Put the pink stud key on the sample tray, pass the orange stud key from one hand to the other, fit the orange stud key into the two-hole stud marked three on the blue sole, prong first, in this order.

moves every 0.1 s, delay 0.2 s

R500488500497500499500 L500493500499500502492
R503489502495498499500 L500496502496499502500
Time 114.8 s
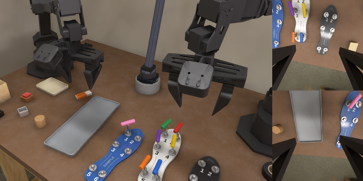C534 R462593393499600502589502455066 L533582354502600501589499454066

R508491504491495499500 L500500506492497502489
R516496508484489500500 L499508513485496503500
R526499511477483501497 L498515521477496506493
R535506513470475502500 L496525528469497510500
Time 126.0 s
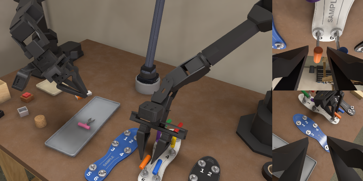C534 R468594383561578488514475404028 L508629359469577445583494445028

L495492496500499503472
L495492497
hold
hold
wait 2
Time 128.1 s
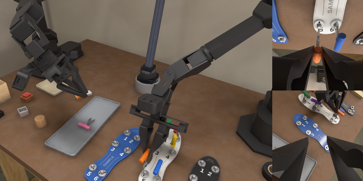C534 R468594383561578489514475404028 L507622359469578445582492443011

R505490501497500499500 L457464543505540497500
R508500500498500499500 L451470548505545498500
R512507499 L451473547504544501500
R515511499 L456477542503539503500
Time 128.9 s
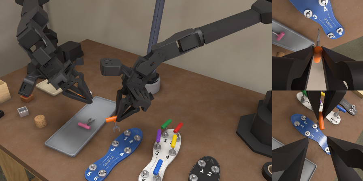C534 R472599382561578488513475404028 L487610380449584484515490402011

hold
hold
R506495499
R509496498498500500500
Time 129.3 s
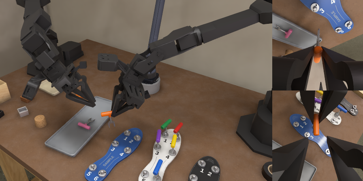C534 R473601382561578487513474404028 L484609382446583488509491401011

R514502497499501501500
R519505497499501501500
R521507496499501500500
R520507495
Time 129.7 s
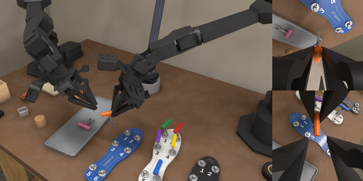C534 R475604382559580488513476404028 L484609382446583488509491401011

R516503495
R512498495
R509493495
hold
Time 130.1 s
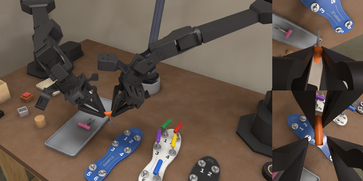C534 R480610382559580489513477403028 L484609382446583488509491401011

hold
hold
R504487497497500499472
hold
hold
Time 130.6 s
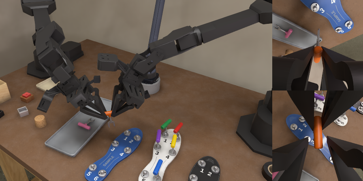C534 R481611382559580489513477403028 L484609382446583488509491401011

hold
hold
hold
hold
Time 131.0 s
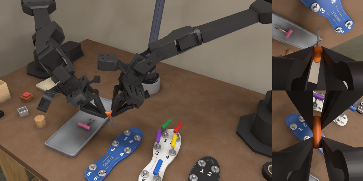C534 R481611381558580489513477404011 L484609382446583488509491401011

hold
L495489502500501503514
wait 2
L495489501
L497486501
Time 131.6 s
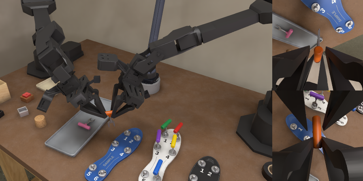C534 R481611381558580489513477404011 L484609383446583488508491401025

R504488497 L501481501
L507474502499501504503
L514466504
R504486499497502499500 L525462506499500504500
R504484501497506500500 L536464508500500503500
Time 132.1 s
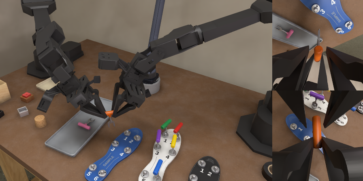C534 R481611381558580489513477404011 L485607383446584488508491401028

R505486503498513501500 L544468509
R507489507499520502500 L548476509
R510492508499524503500 L544483507
R511498508499525503500 L535488507
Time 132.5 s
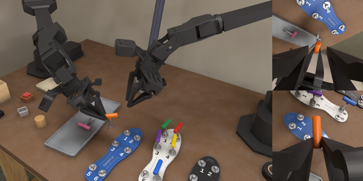C534 R480613382555582485504479402011 L497600384446583488508491401028

R510506507499521503500 L524490505
R506513505499515503500 L513491504
R503512503499508502500
R502507500
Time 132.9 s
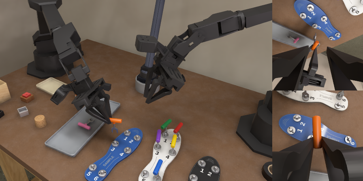C534 R483619384545586475479483404011 L508598386446583488509491401028

R502503499
hold
hold
hold
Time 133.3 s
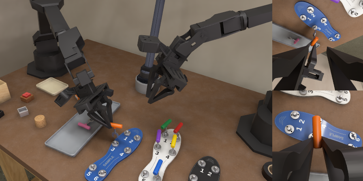C534 R483623385542586473475482405011 L509599386446583488509491401028

hold
R502496500
R502498500
R501501499
R501503499498499499500
R501503499
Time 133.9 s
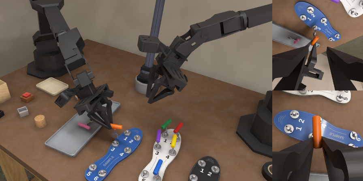C534 R483624385542587473475482405011 L509599386446583488509491401028

R501502498
hold
hold
hold
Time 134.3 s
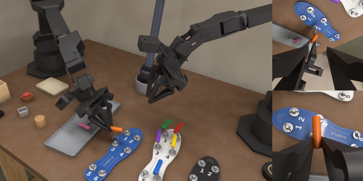C534 R483627385542586473475482405011 L509599386446583488509491401028

hold
R500493497498500500500
R500493496
R500494496
R501495496
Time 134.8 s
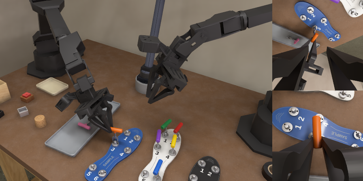C534 R483627385542586472476482405011 L509599386446583488509491401028

R501495496
R501496496
R501496496
R501497497
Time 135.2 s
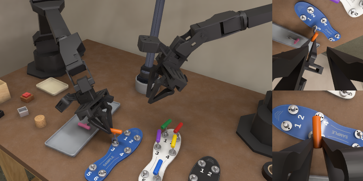C534 R483628385541587473476482405011 L509599386446583488509491401028

R500498498
R500500499
R500501499
R500501499498500499500
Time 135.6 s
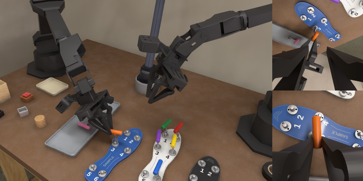C534 R483629384542586472475481405011 L509599386446583488509491401028

hold
hold
hold
hold
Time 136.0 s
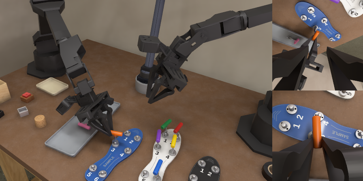C534 R483630384543586471475480405011 L509599386446583488509491401028

R502486496497500498500
hold
hold
hold
R502486496
hold
hold
hold
R502486496497500498514
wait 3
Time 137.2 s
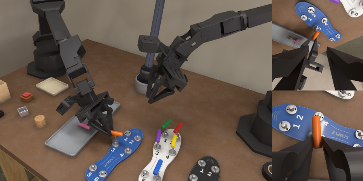C534 R484630384543585471475480405017 L509599386446583488509491401028

R501485496497500499500
R498480497498500499500
R495473498497500499500
R493465500496501498500
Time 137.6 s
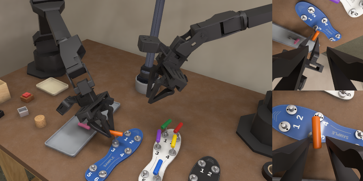C534 R483630384543585471475480405025 L509599386446583488509491401028

R490455500495502498503
R486446504
R483441507
R483437508
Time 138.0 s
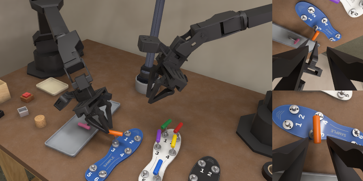C534 R482625385542586471475480405028 L509599386446583488509491401028

R485437507
R488444505496501497500
R492452502
R495461499
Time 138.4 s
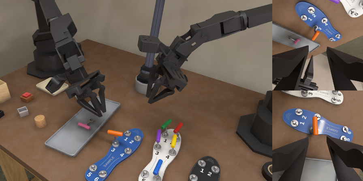C534 R477612388542586471475480405028 L509599386446583488509491401028

hold
hold
hold
hold
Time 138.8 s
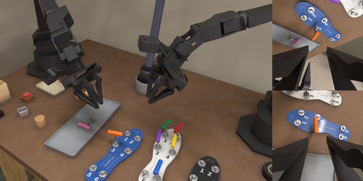C534 R475608390542586471475480405028 L509599386446583488509491401028

hold
hold
hold
hold
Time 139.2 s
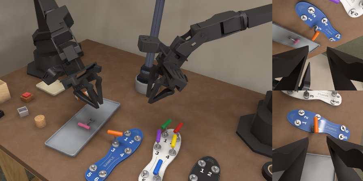C534 R475608390542586471475481405028 L509599386446583488509491401028

hold
hold
hold
hold
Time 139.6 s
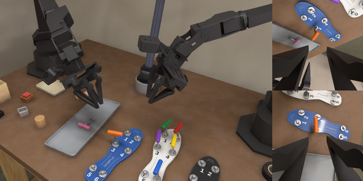C534 R475608390542586471475480405028 L509599386446583488509491401028

done
